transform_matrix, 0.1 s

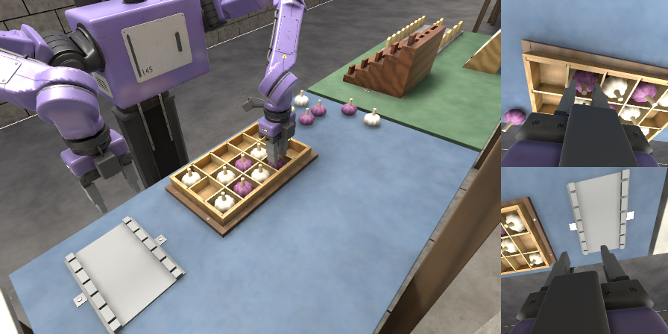R 452 -340 173, 0 0 -100, 1 -100 0, 60. L 517 65 60, 0 0 -100, 2 -100 0, 32. Base. Camera 933 -426 582, -55 51 -66, 71 70 -5
right matrix: 1.000 0.014 0.002 0.452 0.014 -1.000 -0.002 -0.340 0.002 0.002 -1.000 0.173; gripper: 0.060
left matrix: 1.000 0.016 -0.003 0.517 0.016 -1.000 0.002 0.065 -0.003 -0.002 -1.000 0.060; gripper: 0.032
base: 0.000 0.000 0.000

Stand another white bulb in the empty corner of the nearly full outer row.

right matrix: 1.000 0.015 0.003 0.452 0.015 -1.000 -0.002 -0.340 0.003 0.002 -1.000 0.173
left matrix: 1.000 0.016 -0.002 0.517 0.016 -1.000 0.002 0.065 -0.002 -0.002 -1.000 0.065
